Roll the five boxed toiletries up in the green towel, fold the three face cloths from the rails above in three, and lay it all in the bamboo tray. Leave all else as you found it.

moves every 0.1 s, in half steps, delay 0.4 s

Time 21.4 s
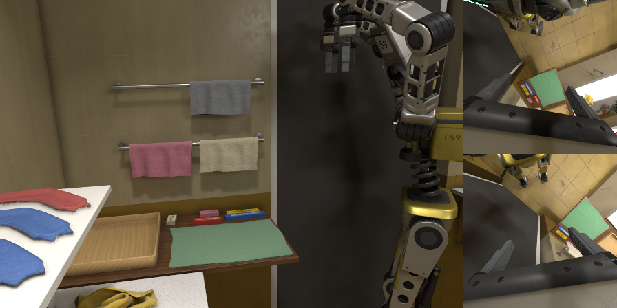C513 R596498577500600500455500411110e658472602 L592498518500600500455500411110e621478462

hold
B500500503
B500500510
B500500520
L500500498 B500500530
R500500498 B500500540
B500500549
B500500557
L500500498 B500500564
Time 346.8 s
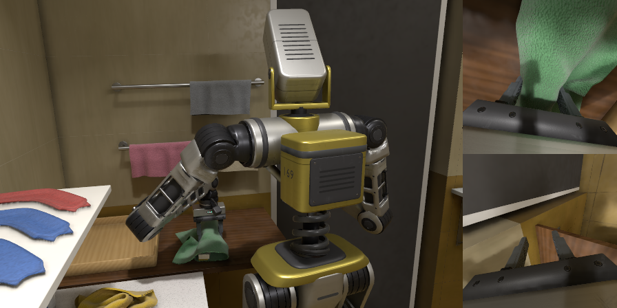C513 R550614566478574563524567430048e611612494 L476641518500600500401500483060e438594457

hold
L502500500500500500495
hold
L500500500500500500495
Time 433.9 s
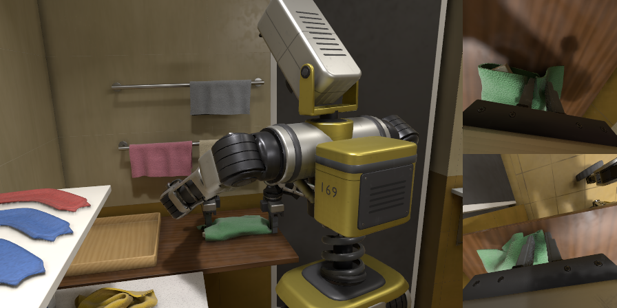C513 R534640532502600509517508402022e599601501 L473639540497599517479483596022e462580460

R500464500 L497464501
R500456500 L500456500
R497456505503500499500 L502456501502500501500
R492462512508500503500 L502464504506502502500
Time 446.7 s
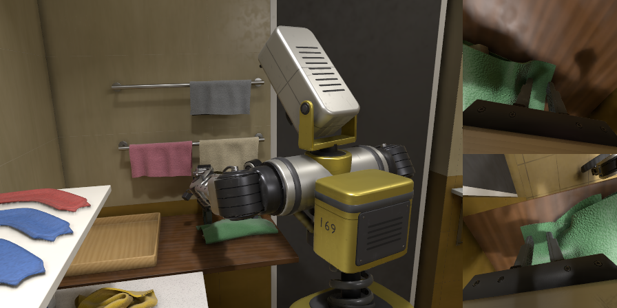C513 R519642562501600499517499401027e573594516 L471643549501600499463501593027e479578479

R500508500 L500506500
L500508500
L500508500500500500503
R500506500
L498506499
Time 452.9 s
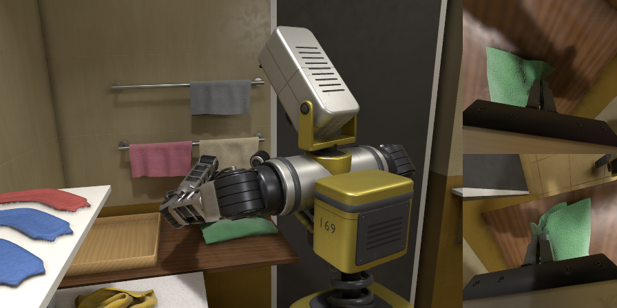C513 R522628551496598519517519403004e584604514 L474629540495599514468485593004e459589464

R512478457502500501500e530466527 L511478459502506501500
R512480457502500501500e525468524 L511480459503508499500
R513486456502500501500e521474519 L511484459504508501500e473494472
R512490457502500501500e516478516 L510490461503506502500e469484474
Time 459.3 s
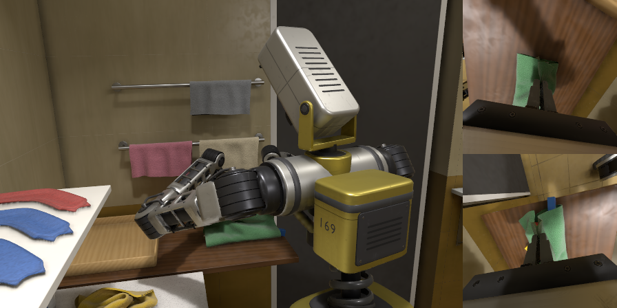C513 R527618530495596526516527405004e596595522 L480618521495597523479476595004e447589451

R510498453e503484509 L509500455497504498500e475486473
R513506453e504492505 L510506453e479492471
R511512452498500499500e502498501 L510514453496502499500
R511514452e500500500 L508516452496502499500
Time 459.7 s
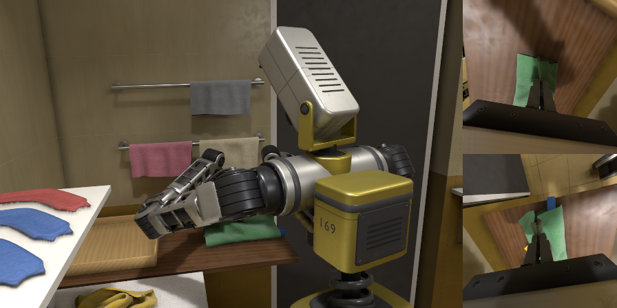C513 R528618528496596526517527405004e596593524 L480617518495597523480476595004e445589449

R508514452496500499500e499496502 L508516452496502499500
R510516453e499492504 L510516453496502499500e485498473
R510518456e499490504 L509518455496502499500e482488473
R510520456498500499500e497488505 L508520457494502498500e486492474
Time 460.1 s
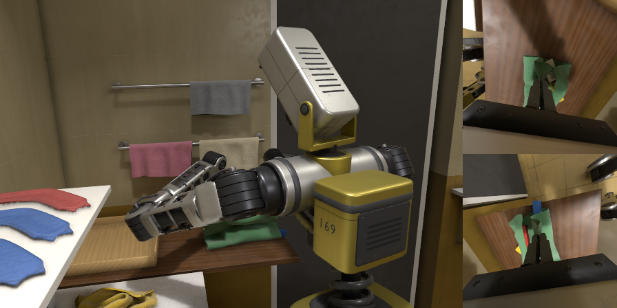C513 R530619517496596526517527405004e596592524 L482619508496598521482479596004e441589443

R508520457496500499500e497488505 L508520460494502498500
R508524460e495488504 L507524461494502498500
R508526460496500499500e495492504 L507528461494500498500
R507528461494500498500e492490504 L507530461492500497500
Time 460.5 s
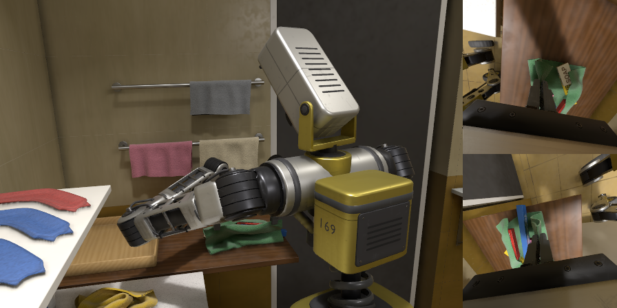C513 R532622509496597525517525405004e596591525 L484622500497598519483481597004e439588439

R509532462494500498500e492490504 L507532461491500499500
R507534464496500499500e492488504 L506534463493500500500
R507534468496500499500e492490502 L507532468494500498500
R506530473496500499500e493490503 L505530475494500498500
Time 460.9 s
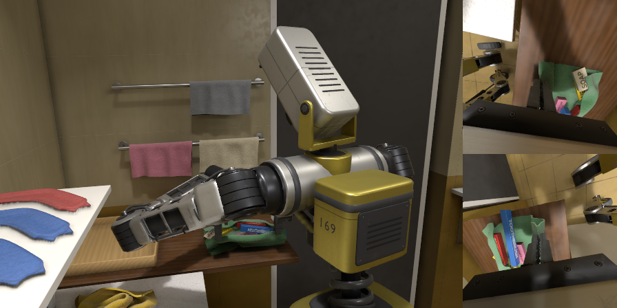C513 R534627500496597523517523404004e595588526 L485627491498599515483485598004e437589433

R503522481e494498501 L503524481
R502516487497500501500e497504498 L503516485
R503510492 L501508491
hold
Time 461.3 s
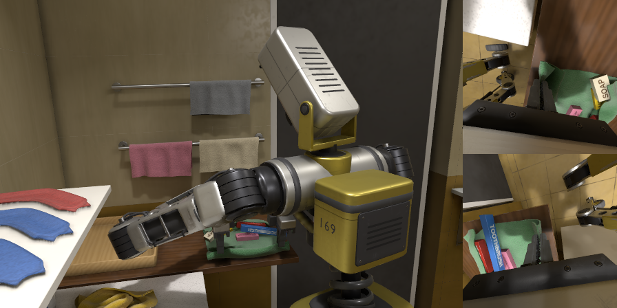C513 R535634492497598519517519403004e593586526 L487634483499600509483491598004e437591428

hold
hold
R500502500500500500510 L499502502498500499510
R500504500500500500522 L500504500498500499522
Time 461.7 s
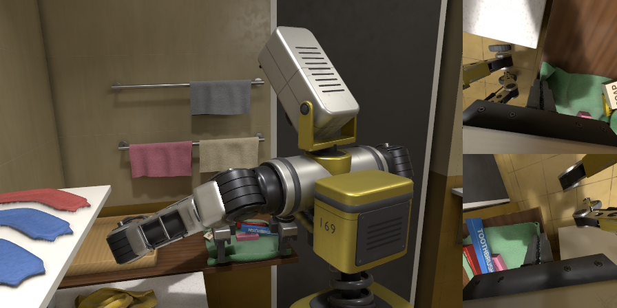C513 R536638489497598518517518403004e592586526 L487638480499600508483492598004e437593426

R498504499 L501504498500500500500
R499498497 L501500498
R501482498 L500482500
R501466503500500500506 L499464502500500500506
R498456506503500499500e489464512 L499456504502500501500
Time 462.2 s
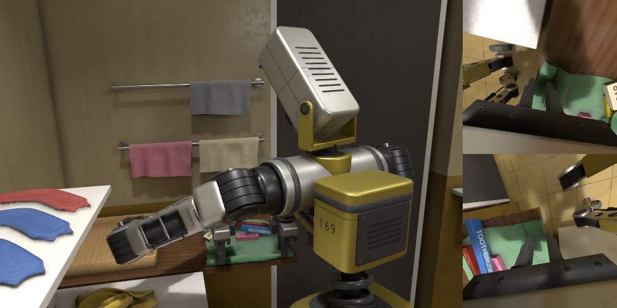C513 R536639489497598517517518403026e593587526 L487639480500600507483493598026e437593426

R499454509504500501504e485446514 L496456509506498502505
R497454522509500501500e490428518 L489456519508494503500
R498456539511500502504e504430515 L483456532511494502504
R497460558512500503500e521446512 L476460549512494503500
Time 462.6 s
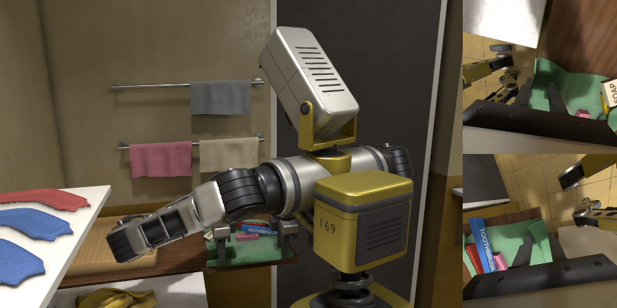C513 R536635489497598517517518403032e592585527 L487635480500600507483493598032e436592427

R495466572513500502504 L470466562512494503503
R495476579512500501500 L466474569511494502500
R494484576511500502500 L465484566511494502500
R496490563508500503500 L473492554508496503500
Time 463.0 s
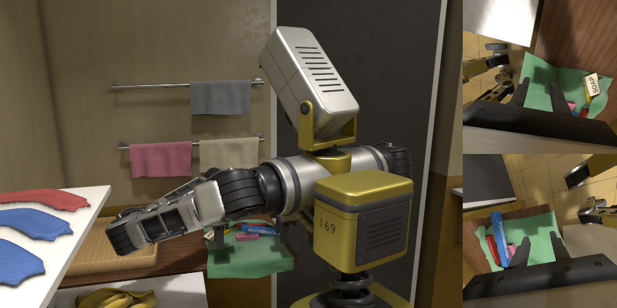C513 R536625494496597523516523404040e591572530 L485625484498599513480487597041e435588429

R497496547506500502500 L480496540506498502500
R499498526 L488500521
hold
hold
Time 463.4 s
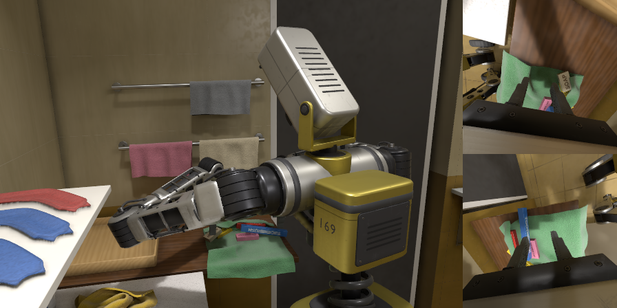C513 R535619511495595532516532407044e600565532 L478620499495598521476478595044e436586435

hold
hold
hold
hold
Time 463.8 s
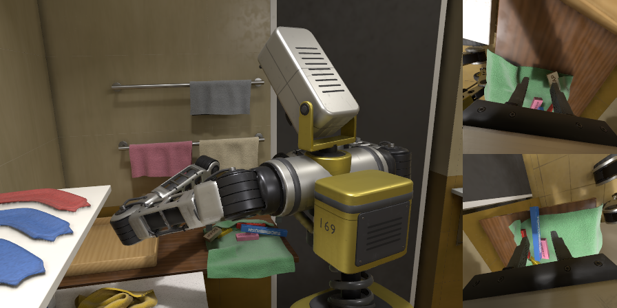C513 R534619516494594534516534407044e601565532 L476619503494597523476476594044e436585436

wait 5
R509504511494500501500
R520508521488502504497
R530514530481506507500
R534520532477506509497
R532526531474506509500
R527528528472506510500
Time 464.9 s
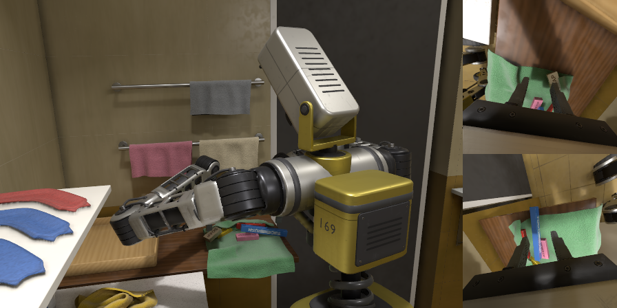C513 R535619516494594532516533407044e603565532 L476619503494597523476476594044e436585436

R518530520470506509500
R512532511472508510496
R505532503482504505500
R499530502493502503500
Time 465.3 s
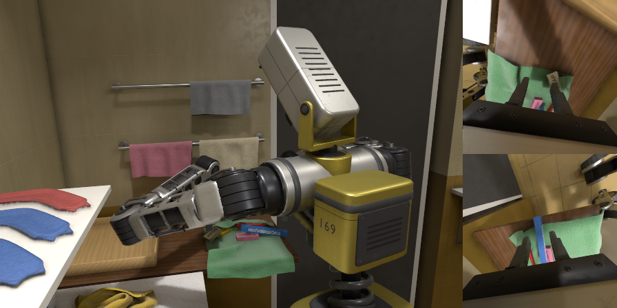C513 R542623523489598517510518402038e618568530 L476619503494597523476476594044e436585436

R496524499
R496518499
R497510498
R498504499
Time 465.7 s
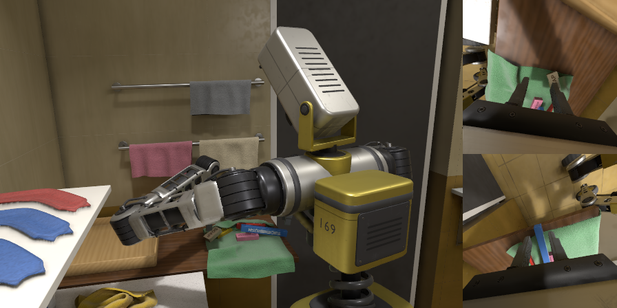C513 R545630526484599499506500400034e625572527 L476619503494597523476476594044e436585436

hold
hold
R500504500
R499508502501500498497
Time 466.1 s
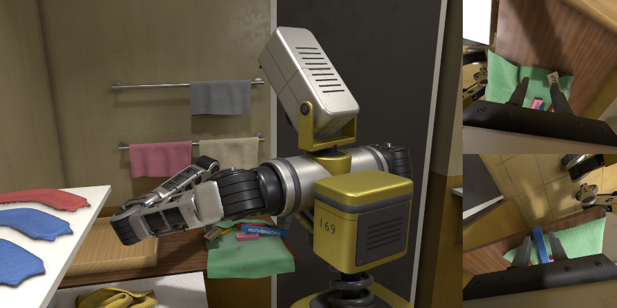C513 R544634526483599499505499400034e625574527 L476619503494597523476476594044e436585436

R499514502
R497518501
R498518499e497502501
R498518499e497500501
R497514501
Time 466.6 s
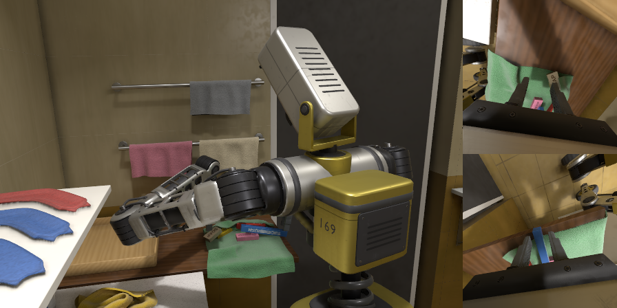C513 R544635526484599499505500400031e624574527 L476619503494597523476476594044e436585436

R497510501 L500500500
hold
hold
hold
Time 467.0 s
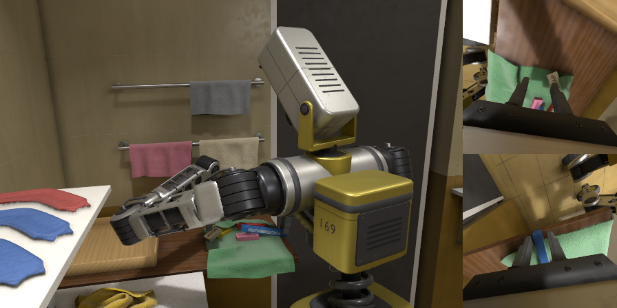C513 R543639526484599499505500400031e624575527 L476619503494597523476476594044e436585436

R500500500502500501493
hold
R500500500500500500493
hold
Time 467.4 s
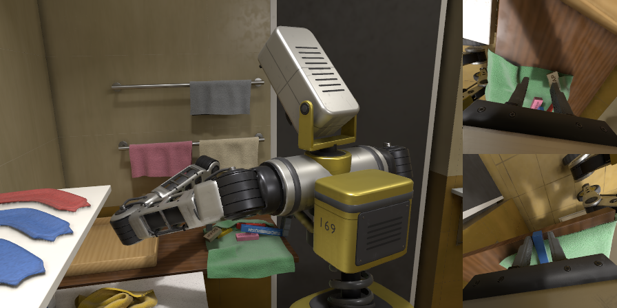C513 R543640526484599499505500400031e623575527 L476619503494597523476476594044e436585436

R500500500500500500493
hold
R500500500500500500493
hold
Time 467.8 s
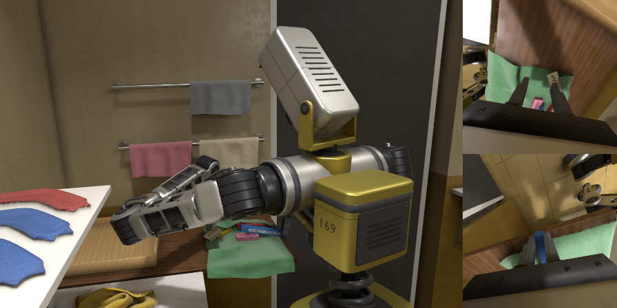C513 R543640526484599500505500400018e623575527 L476619503494597523476476594044e436585436

hold
R500492500
R500484500
R500476500
R500472500
R500470500
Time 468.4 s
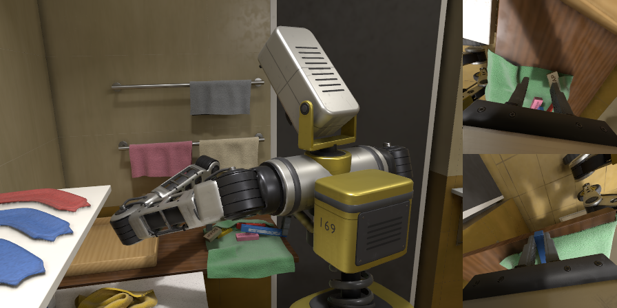C513 R543640526484599500505500400017e623575527 L476619503494597523476476594044e436585436

R501470506501498498500
R501470527505496496500
R501472552507494493500
R499476569510492492500
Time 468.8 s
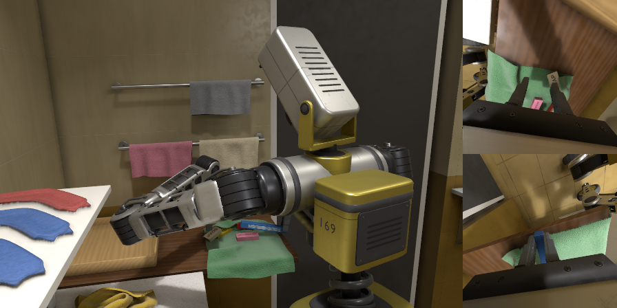C513 R543635526484599500505501400017e624573527 L476619503494597523476476594044e436585436

R498482578513492492500
R496490577512494493500
R493498570512494496500
R493502563512494496500
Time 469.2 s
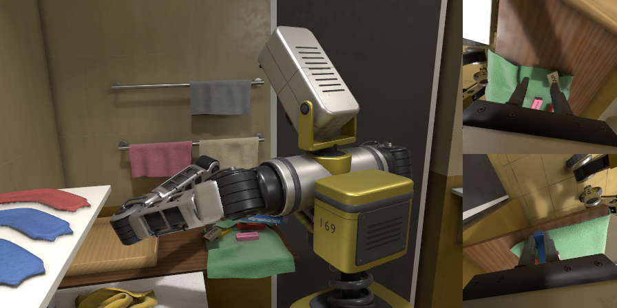C513 R543629533487599503509504400017e622569528 L476619503494597523476476594044e436585436

R492504555511494498500e482492505
R494506542508496498500
R497504529506498499500
R499502516
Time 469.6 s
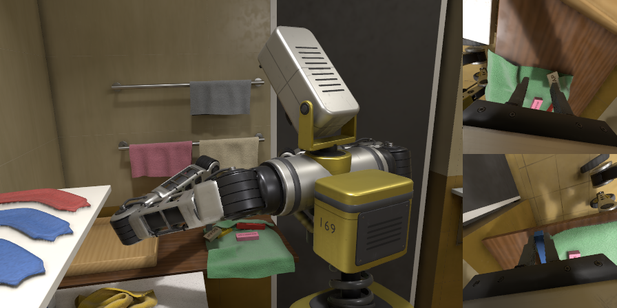C513 R543627547491599510514511402017e618568529 L476619503494597523476476594044e436585436

R499502504502500501500
hold
hold
L519502511498500499500
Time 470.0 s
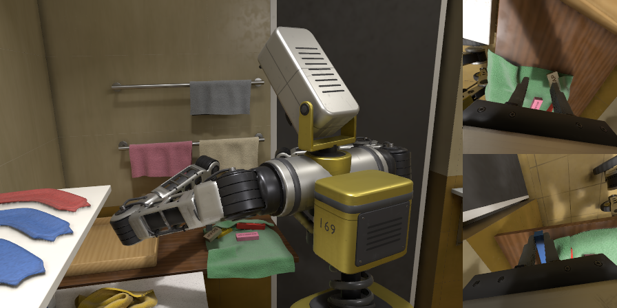C513 R541628557492599515517516403017e615567530 L476619503494597523476476594044e436585436

L539504521496502499503
L557506534496504499500
L567510540494506498500
L573516542493506500500
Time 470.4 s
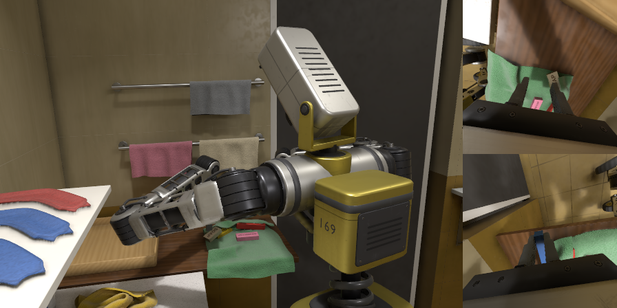C513 R541628557492598516517517403017e615568530 L476619503494597523476476594044e436585436

L571520541491506499500
L565522537492506497500
L556524531492506497500
L548528525489506498500
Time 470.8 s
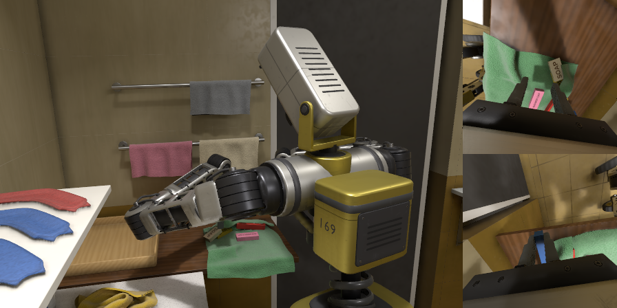C513 R541628557492598516517517403017e615568530 L489621511496598519479481596047e446588451

L541532521485506497500
L532534517485506497500
L524532511488504497500
L515526506491502499500
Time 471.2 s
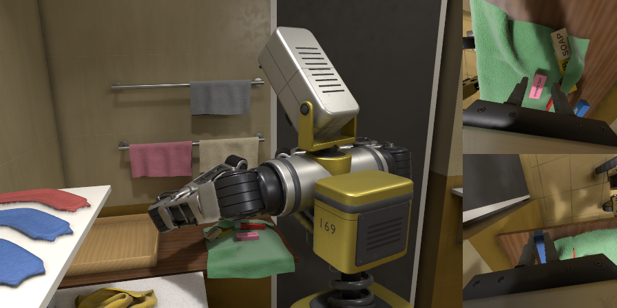C513 R541628557492598516517517403017e615568530 L501626517497599513482487597047e454589460

L509518504496502499500
L503510502498502499500
hold
hold
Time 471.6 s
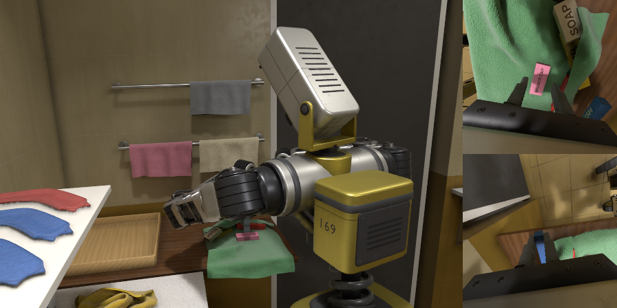C513 R541628557492598516517517403017e615568530 L508632521500600503486497599047e462590466

hold
L500504500
L500510500500500500497
L501516498499500502497
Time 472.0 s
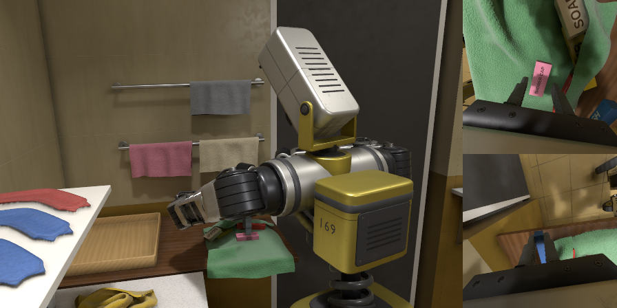C513 R541628557492598516517517403017e615568530 L509635522500600500487500599047e464591466

L501518498
L502518501
L500516500
L500512500
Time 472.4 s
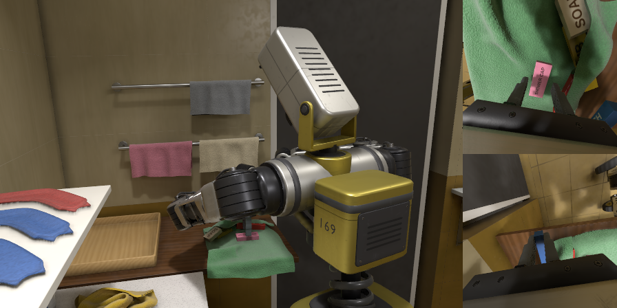C513 R541628557492598516517517403017e615568530 L509637521500600500487500599044e464592466

L500510500
hold
hold
hold
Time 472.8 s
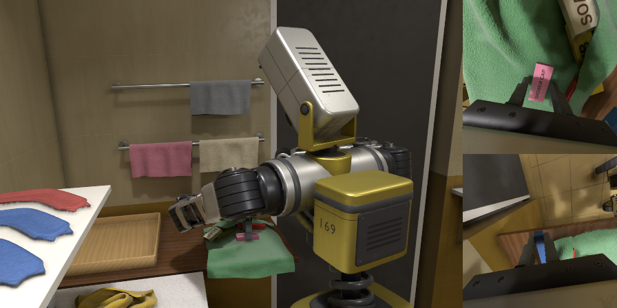C513 R541628557492598516517517403017e615568530 L509640521499600500487500599044e465593466

hold
hold
L501498498
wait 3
L500500500500500500495
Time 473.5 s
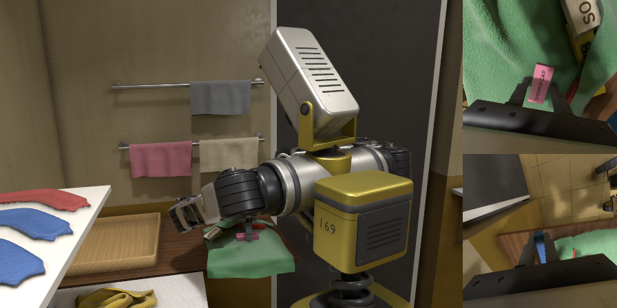C513 R541628557492598516517517403017e615568530 L509641521500600500487500599044e465594466

hold
L500500500500500500495
hold
L500500500500500500495
hold
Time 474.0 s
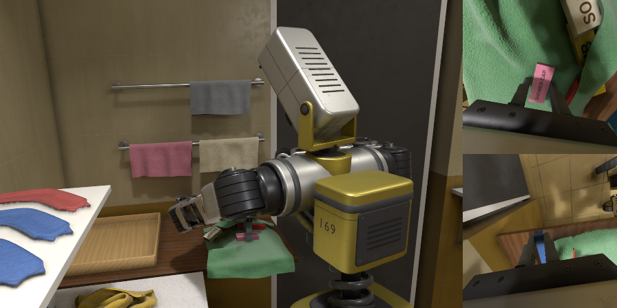C513 R541628557492598516517517403017e615568530 L510641521500600500487500599039e465594466

L500500500500500500495
hold
L500500500500500500495
hold
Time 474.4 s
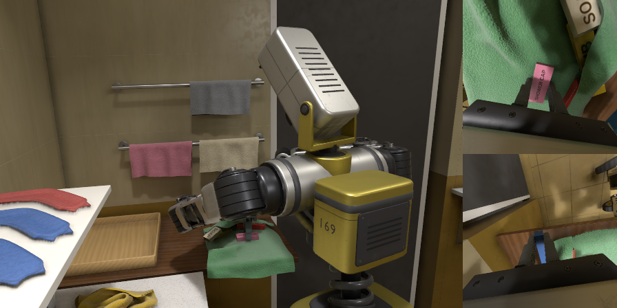C513 R541628557492598516517517403017e615568530 L510641521500600500487500599031e465594466

hold
L500494500
L499486497
L502482494
L502482489501500498500
L505488482
L506496473498498499500
L508500467498496499500
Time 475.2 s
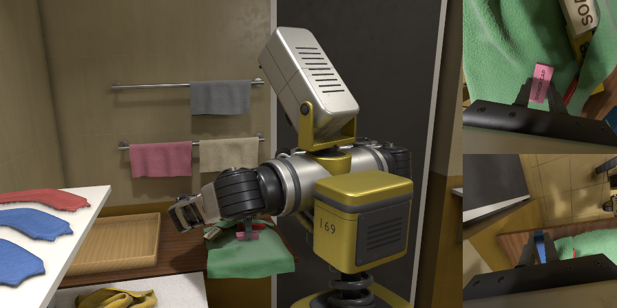C513 R541628557492598516517517403017e615568530 L510638521499600500487500599031e464593466

L509500465500496500500
L509500470500496500500
L507502476
L506510485
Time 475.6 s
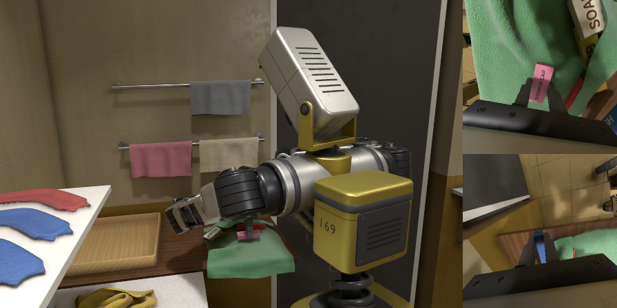C513 R541628557492598516517517403017e615568530 L511637516500600500486500599031e463593464

L504520491
L501520496500498500500
L499516497
hold
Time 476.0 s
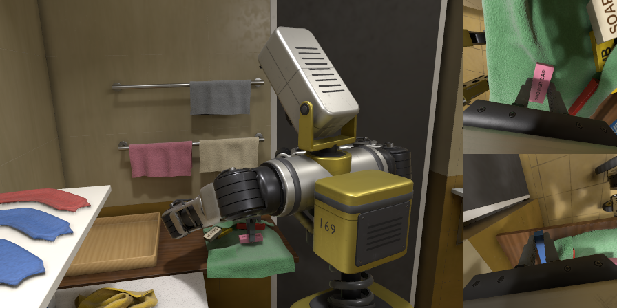C513 R541628557492598516517517403017e615568530 L512637510501600500484500599031e461596462

hold
L500502500
hold
hold
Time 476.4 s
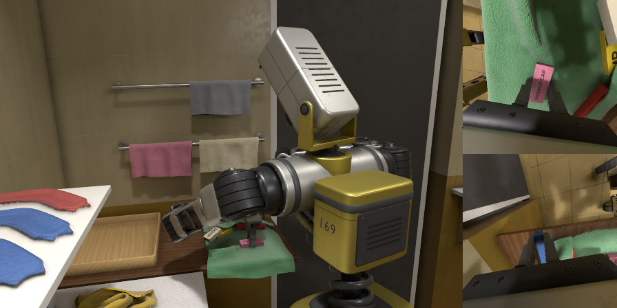C513 R541628557492598516517517403017e615568530 L513641509500600500483500599031e461597460

hold
L500500500500500500510
L500500500500500500508
hold
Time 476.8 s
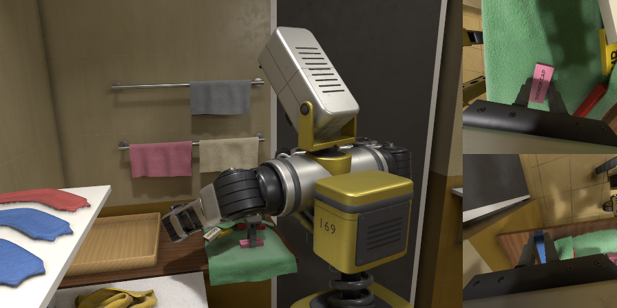C513 R541628557492598516517517403017e615568530 L513641509500600500483500599031e461597460

hold
L500500500
hold
hold
